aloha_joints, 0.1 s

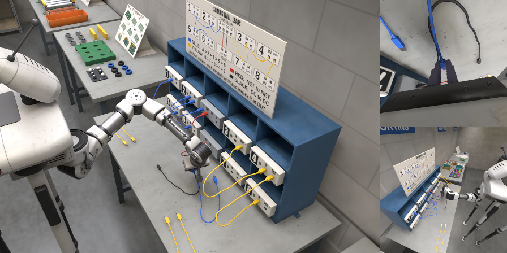R joints -32 103 106 106 -85 -96 -152, 723 -54 74, 9 47 -88, -98 19 0, 14. Torso joints 607. Base. Camera 176 -976 1173, 39 68 -62, 87 -50 0
[-0.550, 1.805, 1.851, 1.853, -1.486, -1.674, -2.651, 0.12, 0.607, 0.000, 0.000, 0.000]

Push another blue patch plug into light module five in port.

[-0.600, 1.863, 1.780, 1.927, -1.502, -1.689, -2.556, 0.00, 0.608, 0.000, 0.000, 0.000]
